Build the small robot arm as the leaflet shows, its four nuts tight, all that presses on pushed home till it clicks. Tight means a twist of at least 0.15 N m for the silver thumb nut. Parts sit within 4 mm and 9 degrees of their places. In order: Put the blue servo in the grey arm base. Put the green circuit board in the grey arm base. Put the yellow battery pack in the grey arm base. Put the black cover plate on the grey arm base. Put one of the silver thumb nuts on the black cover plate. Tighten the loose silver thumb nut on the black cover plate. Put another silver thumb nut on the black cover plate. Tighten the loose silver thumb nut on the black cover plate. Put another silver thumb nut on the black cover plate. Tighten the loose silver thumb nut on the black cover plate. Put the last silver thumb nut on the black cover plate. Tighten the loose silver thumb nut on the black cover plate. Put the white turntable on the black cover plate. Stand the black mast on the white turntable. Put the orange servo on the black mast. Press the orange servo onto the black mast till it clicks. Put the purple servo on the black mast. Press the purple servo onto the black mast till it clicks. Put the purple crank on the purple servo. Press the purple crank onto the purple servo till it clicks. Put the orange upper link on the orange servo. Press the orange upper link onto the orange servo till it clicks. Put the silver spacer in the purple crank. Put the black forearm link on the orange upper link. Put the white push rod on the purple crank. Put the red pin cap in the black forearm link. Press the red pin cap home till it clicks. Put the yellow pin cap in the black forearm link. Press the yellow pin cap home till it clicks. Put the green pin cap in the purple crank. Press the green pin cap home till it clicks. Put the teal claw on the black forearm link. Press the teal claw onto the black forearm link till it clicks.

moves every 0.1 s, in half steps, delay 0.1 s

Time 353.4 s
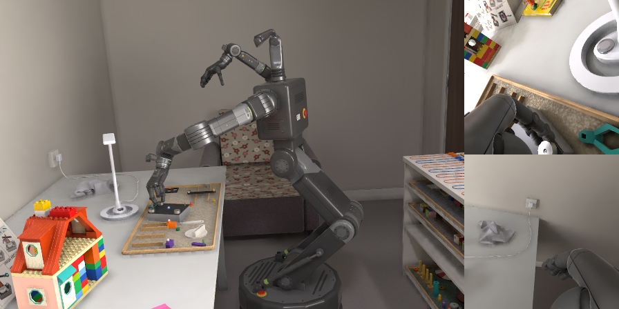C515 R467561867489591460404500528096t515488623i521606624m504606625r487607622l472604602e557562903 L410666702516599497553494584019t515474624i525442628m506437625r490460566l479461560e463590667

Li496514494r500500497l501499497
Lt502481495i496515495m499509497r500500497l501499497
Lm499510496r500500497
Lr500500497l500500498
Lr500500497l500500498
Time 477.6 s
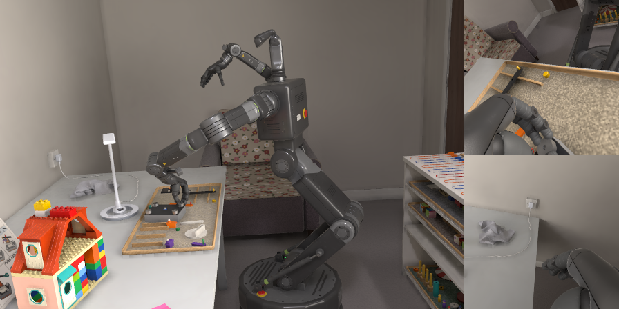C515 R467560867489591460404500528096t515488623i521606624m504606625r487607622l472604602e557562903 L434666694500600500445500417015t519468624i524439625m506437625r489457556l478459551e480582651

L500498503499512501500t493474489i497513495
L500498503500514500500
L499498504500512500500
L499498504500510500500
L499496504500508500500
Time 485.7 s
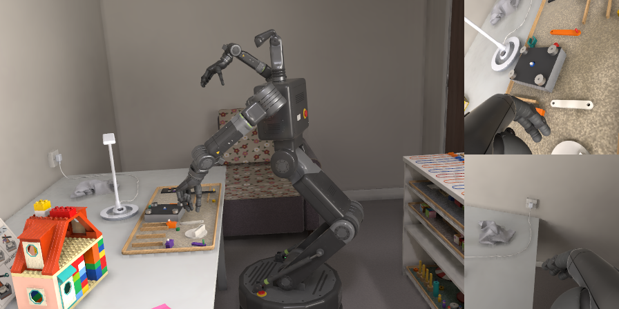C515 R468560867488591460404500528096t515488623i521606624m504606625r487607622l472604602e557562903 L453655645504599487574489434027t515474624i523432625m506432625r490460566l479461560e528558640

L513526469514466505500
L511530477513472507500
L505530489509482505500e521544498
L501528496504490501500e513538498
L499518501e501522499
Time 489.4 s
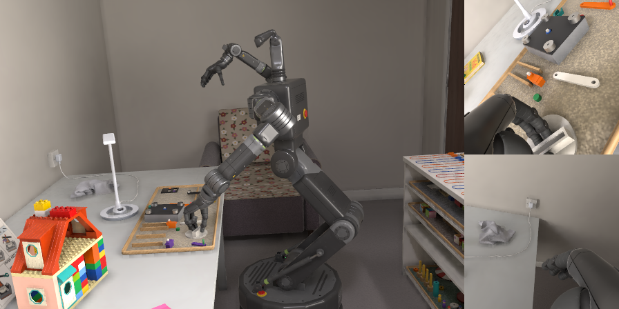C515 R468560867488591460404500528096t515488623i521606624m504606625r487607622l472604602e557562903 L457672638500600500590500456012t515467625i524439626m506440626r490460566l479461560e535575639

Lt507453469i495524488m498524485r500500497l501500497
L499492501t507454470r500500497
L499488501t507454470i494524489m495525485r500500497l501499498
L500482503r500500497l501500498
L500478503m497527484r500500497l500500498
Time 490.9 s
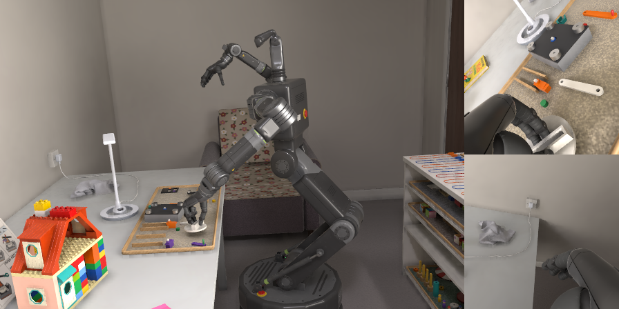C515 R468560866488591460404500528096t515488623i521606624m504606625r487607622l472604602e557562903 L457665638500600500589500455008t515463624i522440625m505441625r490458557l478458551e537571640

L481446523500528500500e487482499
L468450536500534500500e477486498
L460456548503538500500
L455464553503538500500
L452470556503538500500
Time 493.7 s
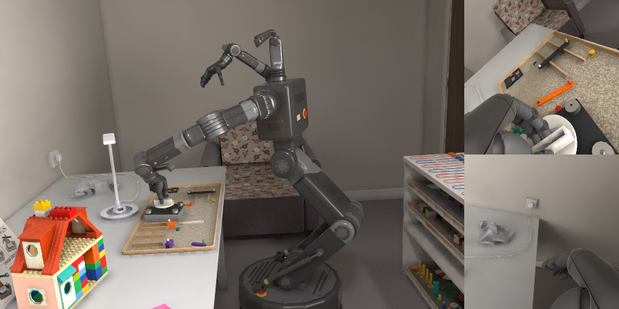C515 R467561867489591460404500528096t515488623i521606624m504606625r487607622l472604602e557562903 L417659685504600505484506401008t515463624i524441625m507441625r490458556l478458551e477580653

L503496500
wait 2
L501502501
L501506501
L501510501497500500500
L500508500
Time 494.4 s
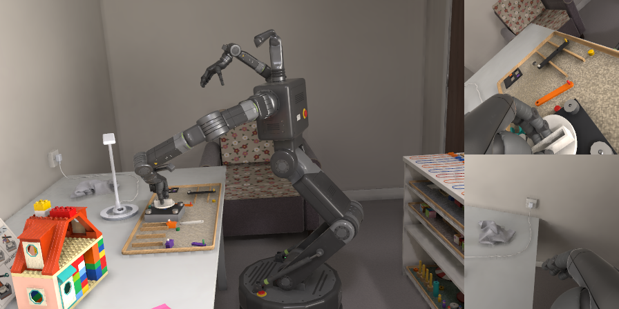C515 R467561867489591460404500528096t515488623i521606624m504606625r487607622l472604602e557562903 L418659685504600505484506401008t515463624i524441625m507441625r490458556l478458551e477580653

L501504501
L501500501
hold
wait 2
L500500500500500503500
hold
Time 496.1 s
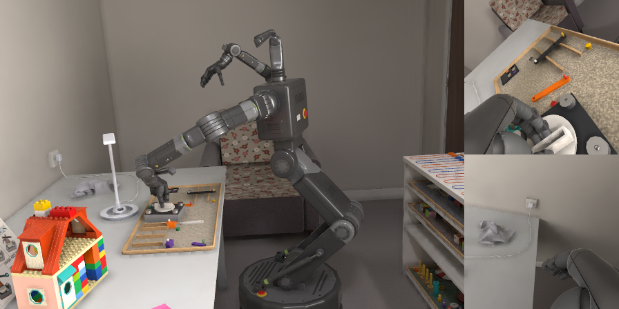C515 R467561867489591460404500528096t515488623i521606624m504606625r487607622l472604602e557562903 L418663685502600504484504401008t515463624i524441625m506441625r490458556l478458551e476581653

hold
L500498500
L500502500
L501504501
L501506501
L501508501
L501512501
L501514501
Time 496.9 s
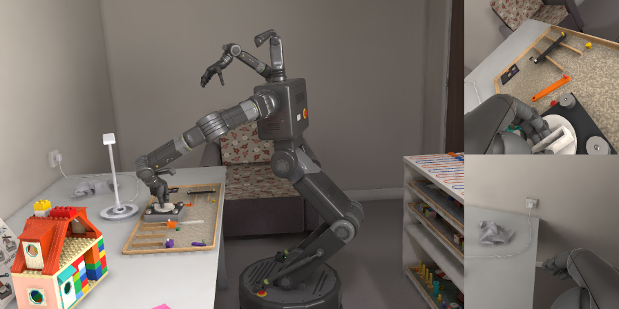C515 R468560867488591460404500528096t515488623i521606624m504606625r487607622l472604602e557562903 L418663685502600504485504401007t515463624i524441625m506441625r490458556l478458551e476581654

L503516500
L501520499
L500522500
L501522501t508454470i495524489m499524486
L503524500
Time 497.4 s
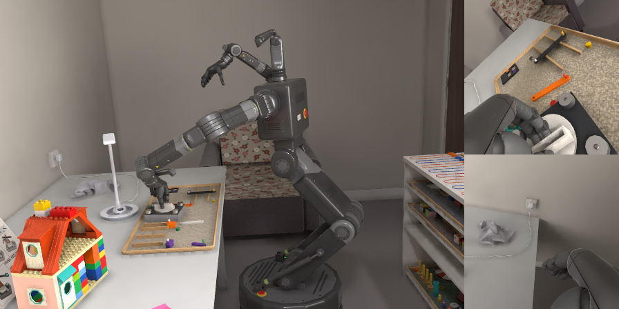C515 R468560867488591460404500528096t515488623i521606624m504606625r487607622l472604602e557562903 L418663685501600504485505401007t515464624i524441625m506441625r490458556l478458551e476581654

L497500500500500500500
L499500499
hold
hold
hold
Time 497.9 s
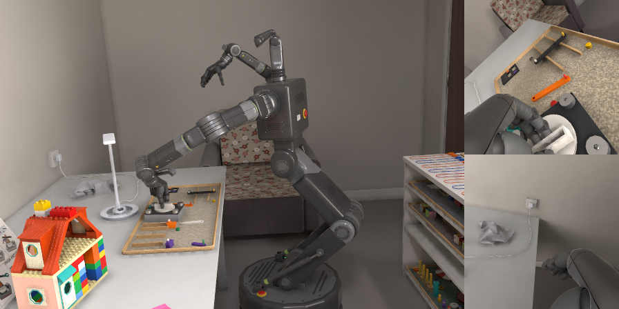C515 R468560867489591460404500528096t515488623i521606624m504606625r487607622l472604602e557562903 L418663685502600504484505401008t515463624i524440625m505441625r490458556l478458551e476581654

hold
L501500501499500499500
Lt505464481i496519492m499520490
Lt501486495i499507498m500507497
L501498501t500501500i500499500m499500500
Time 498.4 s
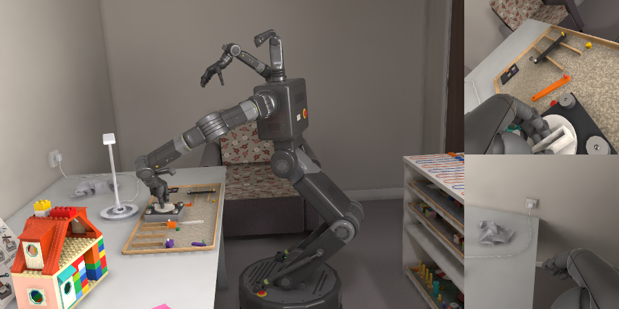C515 R467560867489591460404500528096t515488623i521606624m504606625r487607622l472604602e557562903 L417663685502600504485504401008t516464624i524440625m509441626r490458556l478458551e476581654

Li500499500m497499500
Lt500501500i500498500m499498500
Lt500501500i500498500m499498500
Lt500506499i500494499m499495499r500501501l500501501
Lt500507500i499495500r501503503l500502504
Lt500504500i499498500m501498500r500502506l500501503
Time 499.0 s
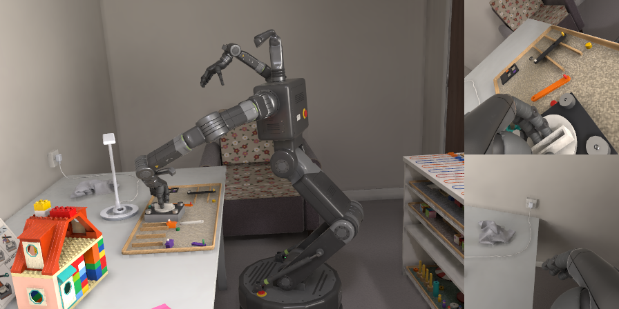C515 R467560867489591460404500528096t515488623i521606624m504606625r487607622l472604602e557562903 L418663685502600504485504401016t515468624i525436625m506437626r490458556l478459551e476581654

Ll501501505
Lr500500503
Li500501500r500500502l501501504
Lr500500502l500500502
Lr500500502l500500502
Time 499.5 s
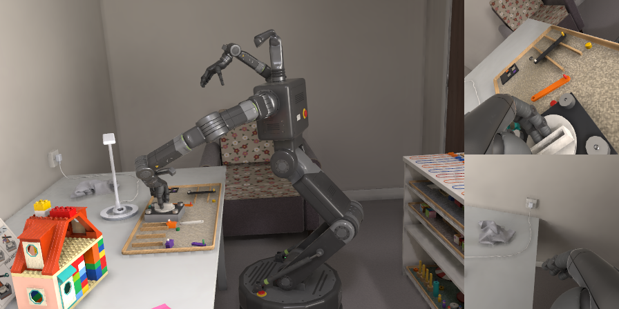C515 R467560867489591460404500528096t515488623i521606624m504606625r487607622l472604602e557562903 L418663685502600504485504401022t515472624i524435625m506435626r490460563l479461559e476581654

Lr500500502
Lr500500502
L501492501
L501478501
L500466500
L500462500
L501472501
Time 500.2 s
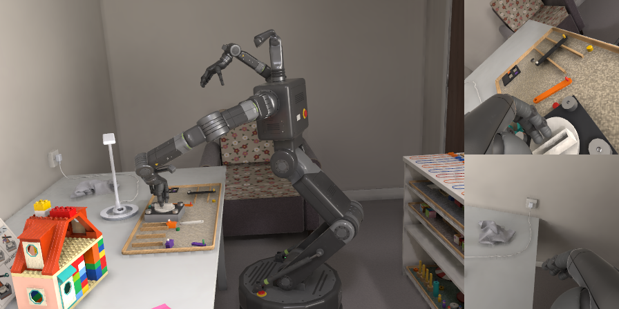C515 R467561867489591460404500528096t515488623i521606624m504606625r487607622l472604602e557562903 L417660685502600504485504401022t515472624i524435625m507435626r490460566l478461560e477580653

L501484501
hold
hold
hold
Lt500501501i500498501m500500499
Lt499509502i499488502m499508494
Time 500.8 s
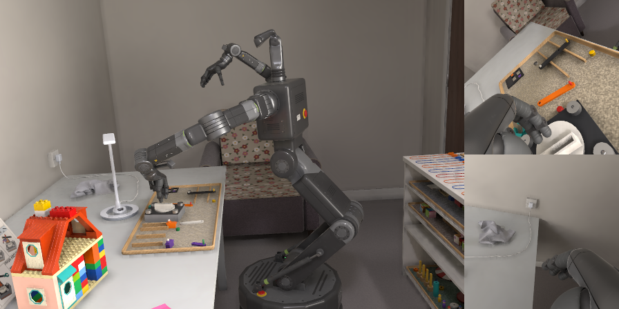C515 R467561867489591460404500528096t515488623i521606624m504606625r487607622l472604602e557562903 L417656685502600504485504401022t515472624i524435625m506435626r490460566l478461560e479579652

Lt500523502i497474502m499519477
Lt500533499i495467498m499520462
Lt500530497i494473496m502511464
Li494486496m501501476
Lt500508498m500500488
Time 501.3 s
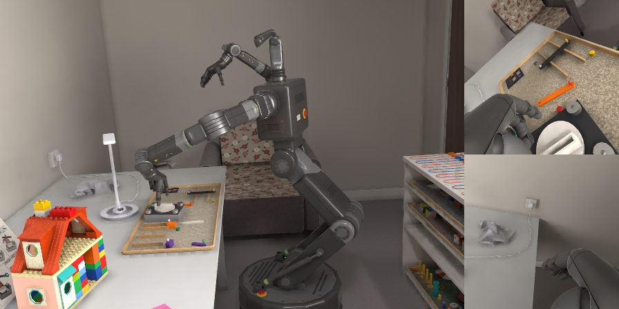C515 R467560867489591460404500528096t515488623i521606624m504606625r487607622l472604602e557562903 L418656685502600504485504401066t515508624i518397625m506457583r490460566l478461560e479579652

hold
Li500499500m500501497
hold
hold
hold
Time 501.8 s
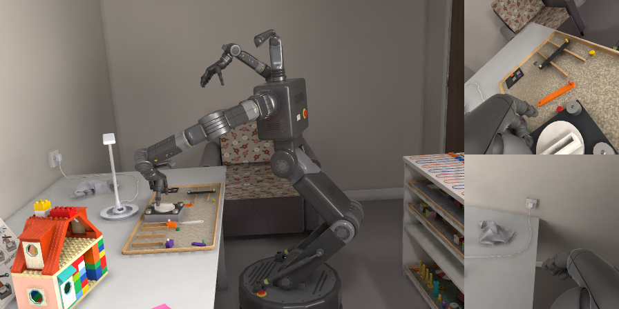C515 R467561867489591460404500528096t515488623i521606624m504606625r487607622l472604602e557562903 L418656685502600504485504401072t515512623i515394624m506457574r490460566l478461560e478579652

L500500520493490499500t500495502i500505502
L499500538486480498500t500489502i500511502
L498498551483474498500t500487501i500511501
L498494554483470498500t500489500i500512497
L497492555484466496500i499511491
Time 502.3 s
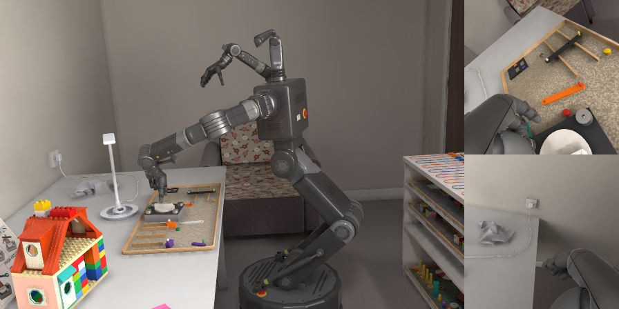C515 R467560867489591460404500528096t515488623i521606624m504606625r487607622l472604602e557562903 L417657691504600496496496400057t515503625i515405626m506457574r490460566l478461560e479578651

L497490552486464498500i500512484
L496488551487464499500t500500497i501511486
L497486550489464500500t500495493i501510492
L497484552492462500500t501489485i502510497
L500486552494462500500t501489484i502510499
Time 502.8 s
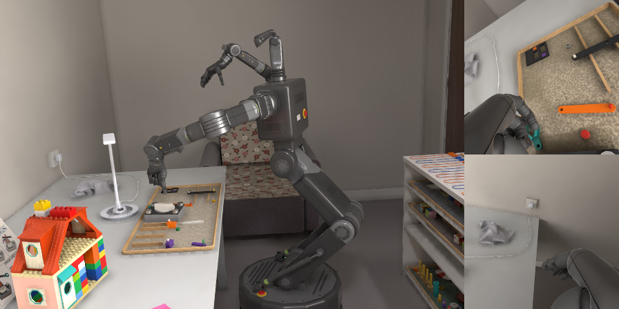C515 R467561867489591460404500528096t515488623i521606624m504606625r487607622l472604602e557562903 L416654705509598485529483406036t515492621i516426608m506457574r490460566l478461560e479578651

L501486554494462500500t501491489i501505500
L501486554494462500500t500491495i500505500
L501486557496462502500t501489499i500504500
L503486558497462503500t501490500
L503488561497462503500t501492500e475496518
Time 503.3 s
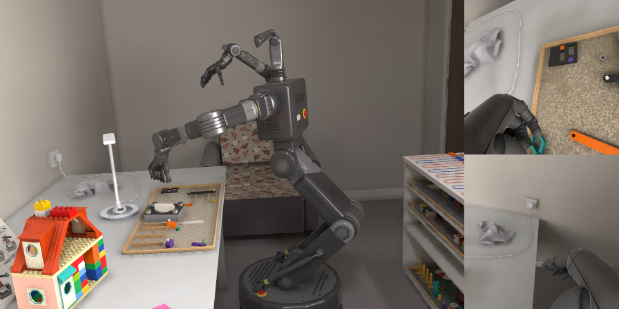C515 R467561867489591460404500528096t515488623i521606624m504606625r487607622l472604602e557562903 L417651718513598484559479422013t517475607i518436608m506457574r490460566l478461560e476578653

L503488561497462503500t500498498i501507497m500500499r500500499l501500499e469496523
L503490564499460501500t500503499i500501500m500499500r500499500l501500500e464500529
L506494566499460501500t500499500i500499501e460502533
L506498569499462504500t501493498i501505498m500500499r500500499l500500499
L506500572499462504500t500500501i500499500m500500501r500500501l500501500
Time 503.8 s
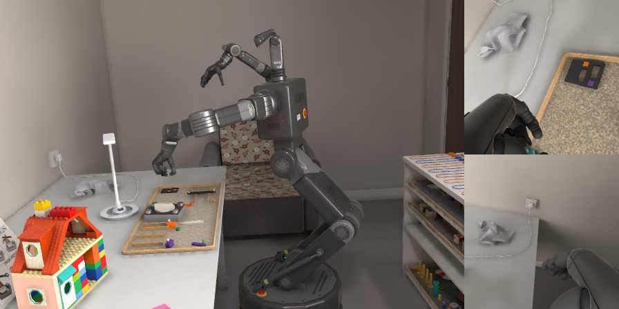C515 R467561867489591460404500528096t515488623i521606624m504606625r487607622l472604602e557562903 L417649733516598487580479444009t517472606i518438607m506456574r490460566l479461560e468577660

L507504576497462506500t500500501m500500501l500500501
L506508580496462507500i499496502r500500501l500500501
L508518588496462507500
L508526590495464509500e437520603
L508540590490466513500
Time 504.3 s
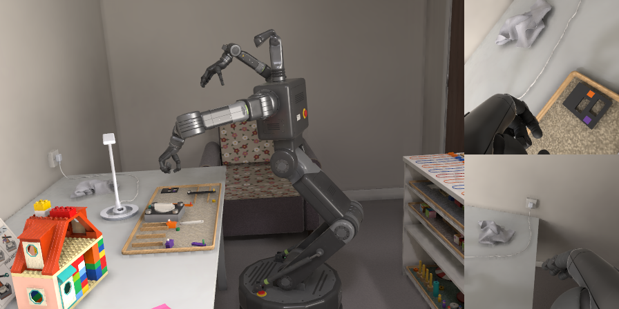C515 R467561867489591460404500528096t515488623i521606624m504606625r487607622l472604602e557562903 L419652756514598490596484477007t517469607i518438608m506456575r490460566l479461560e455581676

L503552586488470519500
L506562569486476520500
L504564548485484522500
L503554523489492514500
L503542506495498509500e499522533
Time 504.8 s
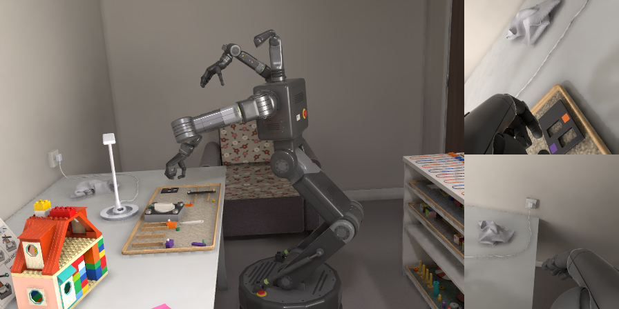C515 R467561867489591460404500528096t515488623i521606624m504606625r487607622l472604602e557562903 L420667773502598481600498498007t517469607i518438608m506456575r490460566l479461560e444591705

L500522497
L501508499499500501500
L501500499
hold
hold
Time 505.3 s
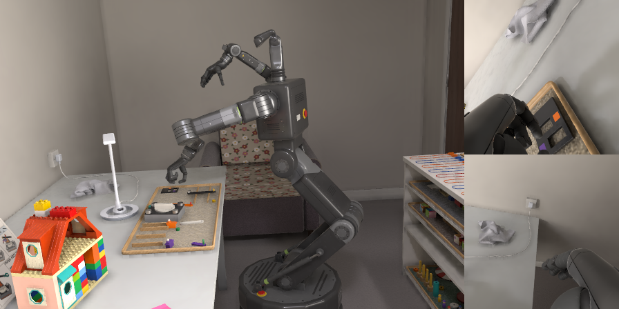C515 R467561867489591460404500528096t515488623i521606624m504606625r487607622l472604602e557562903 L420671773500598479600500499007t517469607i518438608m506456575r490460566l479461560e444594709

hold
hold
L501498496
L500498494
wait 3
L503512500
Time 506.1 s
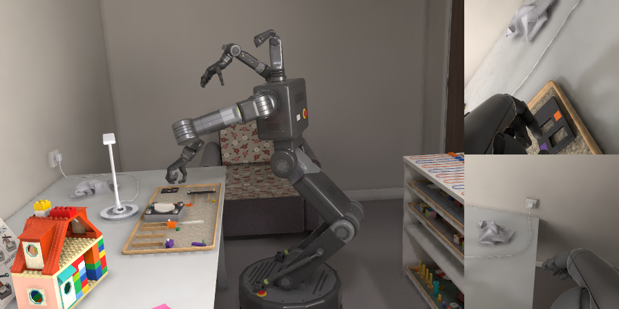C515 R467561867489591460404500528096t515488623i521606624m504606625r487607622l472604602e557562903 L419671773500598479600500499007t517469607i518438608m506456575r490460566l479461560e445594709

L504524501503502500500
L504524501
L500516500
L501514499
L501514499
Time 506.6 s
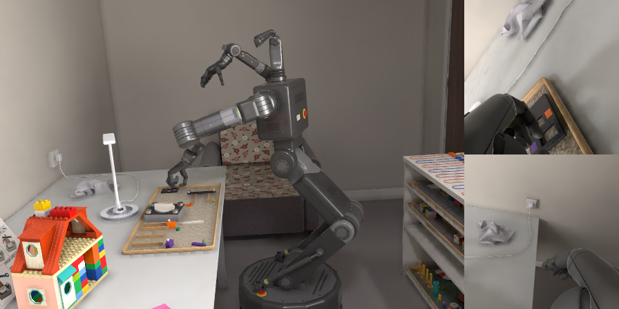C515 R467561867489591460404500528096t515488623i521606624m504606625r487607622l472604602e557562903 L420676773500598480600500498007t517469607i518438608m506456575r490460566l479461560e445597709

L501510499
L501508499
L501506499
L501504499
hold
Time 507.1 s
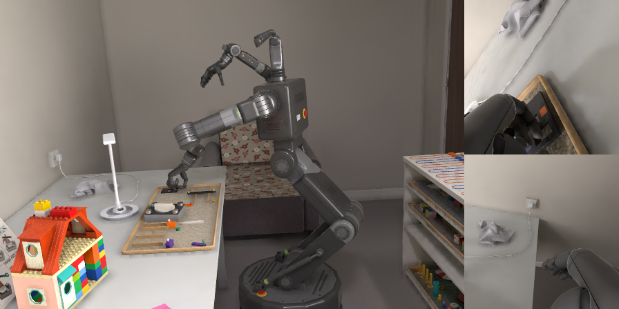C515 R467561867489591460404500528096t515488623i521606624m504606625r487607622l472604602e557562903 L420678773499598480600500498007t517469607i518438607m506456575r490460566l479461560e446598710

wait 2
Lt500495500i500504501
hold
Li500505500
Lt500498500i501505500
L503502497i501505500
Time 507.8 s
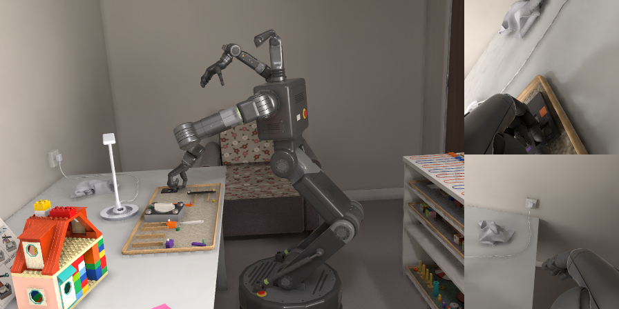C515 R467561867489591460404500528096t515488623i521606624m504606625r487607622l472604602e557562903 L420679773499598480600501498000t517464607i518443608m506456575r490460566l479461560e446599710

Lt500499500i500499500
Lt500498500i499498500
Lt500499498i500503498m500500499r500500499l500500499
Lt501496496i501507497m500500497r500500497l500500497
Lt501493495i502510495l501500497
L503498497i502509496m500500497r500500497
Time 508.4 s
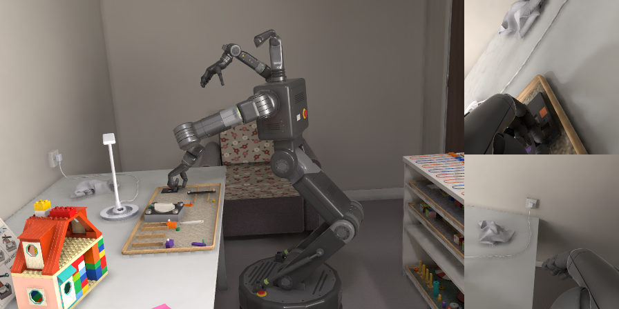C515 R467561867489591460404500528096t515488623i521606624m504606625r487607622l472604602e557562903 L420679773499598480600501498000t518463606i519445607m506456573r490460565l479461559e446599710

L503494497t501491495m500500497r500500497l501499497
L501488499m500500497r500500497
L501480499m500500497r500500497l500500498
L501474499t501490494i500508496m500500497r500500497l500500498
L500474497e496482499
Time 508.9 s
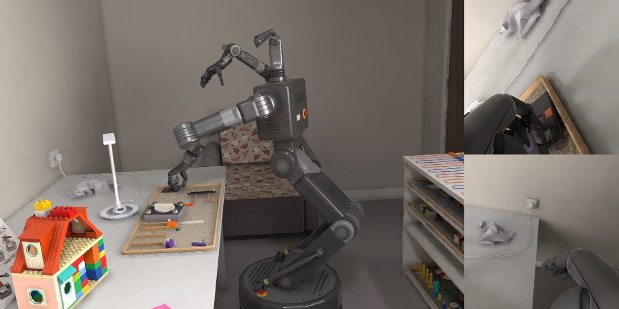C515 R467561867489591460404500528096t515488623i521606624m504606625r487607622l472604602e557562903 L420677773500598480600500498000t518464606i521447607m506456568r490460560l479460555e445598709

L500480497t501493497i501506497m500500497r500499497l500499498
L501488499m500500497l500499498
Lm500500497
Lt501492497i501507497m500499498r500499499l500499499
Lt501492496
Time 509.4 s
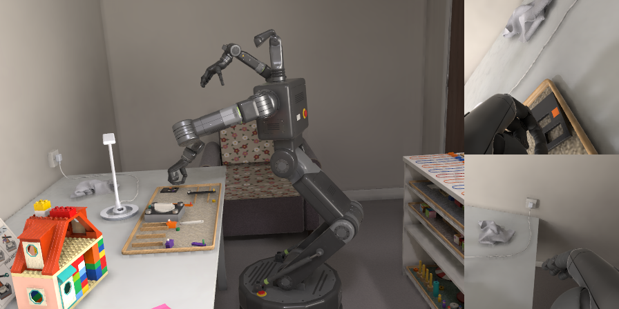C515 R467561867489591460404500528096t515488623i521606624m504606625r487607622l472604602e557562903 L420673773500598480600500498000t518460605i520450606m507456564r490459557l478459552e445595709

L501496499t502488493i502511493m500499500r499498500
L501490499t502486492i502512492m500499499r499499499l500499499
L499484499t502489493i502509493
Lt501495496i501502497m500500502r500501502l500501501
Lt500505499i499492500m500501505r500501504l500501504
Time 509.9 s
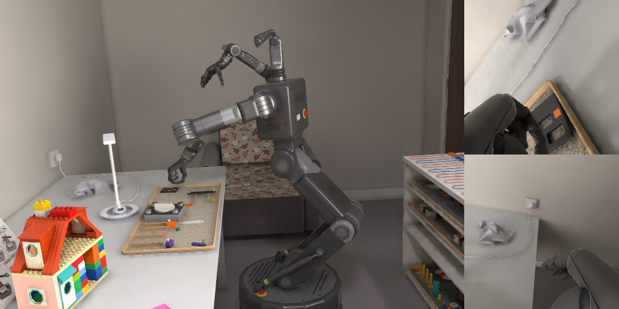C515 R467561867489591460404500528096t515488623i521606624m504606625r487607622l472604602e557562903 L420671773500598480600500498000t517460606i519450607m507454562r490458556l478458550e445594709

Lt500511502i498486501m500502510r500502508l501504506
Li498488502m500500507l501502507
Lt500506501
Lm500500502r500500502
Lm500501503r500500502
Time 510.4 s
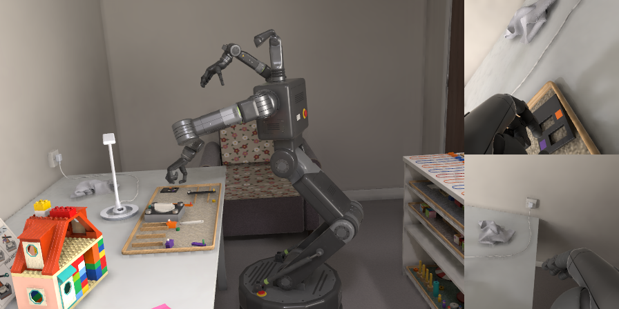C515 R467561867489591460404500528096t515488623i521606624m504606625r487607622l472604602e557562903 L420671773500598480600500498009t517470607i518436608m507455572r490460564l478461558e445594708

hold
Lt500499500i500501500
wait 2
L500488500499506499500
L499476501499514499500
L499484501499516499500
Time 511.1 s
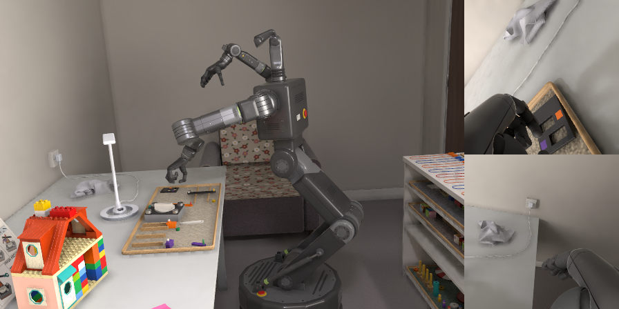C515 R467561867489591460404500528096t515488623i521606624m504606625r487607622l472604602e557562903 L419670774499598479600500496008t517469606i518437608m507456574r490460566l478461559e445594708

L500508500500510500500
L500518497
hold
hold
hold
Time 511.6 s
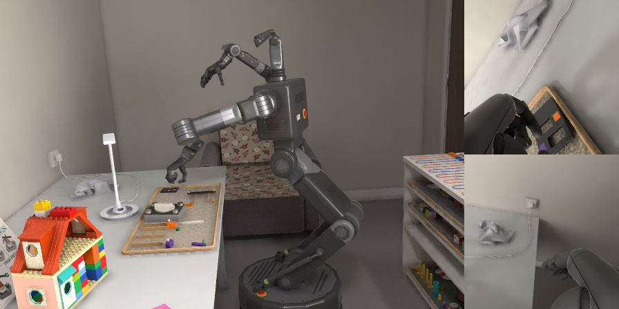C515 R467561867489591460404500528096t515488623i521606624m504606625r487607622l472604602e557562903 L419671774498598479599499489008t517469606i518437608m507456574r490460566l478461559e445594707

L503512497501502501500
L503524497
L503526497
L500518500
L501516499
L501512499
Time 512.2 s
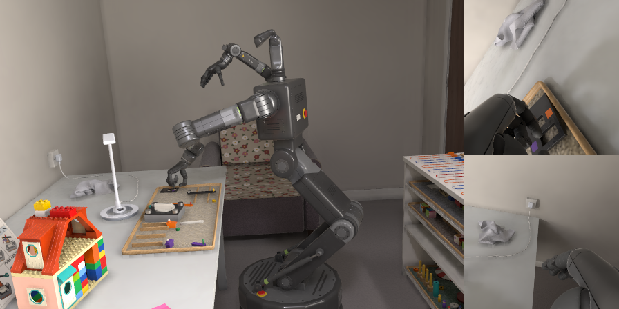C515 R467561867489591460404500528096t515488623i521606624m504606625r487607622l472604602e557562903 L419676774498598479599500489008t517469606i518437608m507456574r490460566l478461559e445596708

L501510499e499500507
L500506500
L500504500
L500504497
hold
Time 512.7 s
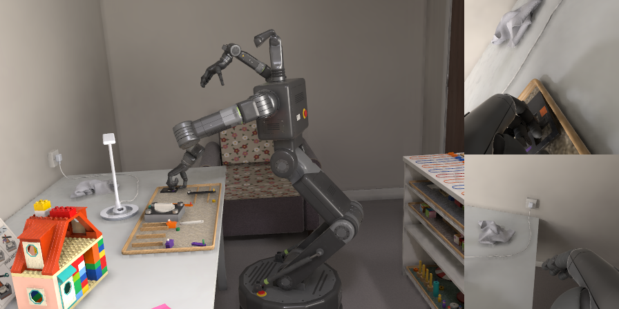C515 R467561867489591460404500528096t515488623i521606624m504606625r487607622l472604602e557562903 L419678774498598479599500489007t517469606i518437607m507456574r490460566l478461559e445597709

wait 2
Lt500496500i500504501
hold
Lt500496500i500504501
Li500504500
Lt500498500i500505500
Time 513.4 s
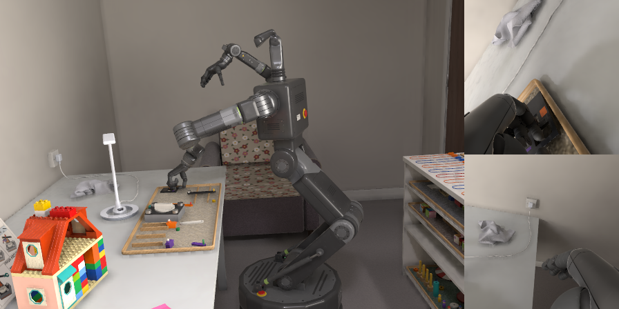C515 R467561867489591460404500528096t515488623i521606624m504606625r487607622l472604602e557562903 L419678774497598480599501489002t517466606i518441608m507456574r490460566l478461559e445597709

L503502497t500498500
Lt500498500i500499500
Lt500501500i500501500
Lt501498498i501504498m500500499r500500499
Lt501495496i501507496m500500497r500500497l501500497
Lt501492495i502508495
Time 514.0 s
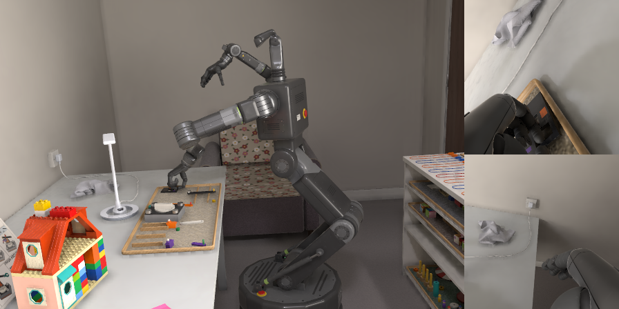C515 R467561867489591460404500528096t515488623i521606624m504606625r487607622l472604602e557562903 L419679774497598480599501489000t517464606i519445607m507456574r490460566l478461559e445597709

Lm500500497r500500497
L503500497t501491496i502509496m500500497r500500497l501499498
L503496497m500500497l501499498
L503490500499502499500t501490495m500500497r500500497l500500498
L503482500m500500497l500500498
